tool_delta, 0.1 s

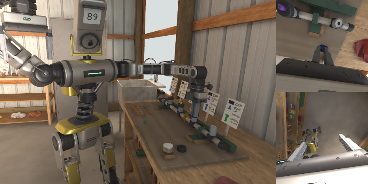R -339 32 578, 0 100 0, -73 0 -69, 110. L 292 313 864, 0 100 0, 23 0 -97, 13. Base. Camera 499, 1 23 97, 100 -2 0

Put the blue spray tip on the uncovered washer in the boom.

R500500500 L508504496500500500496 B500500500
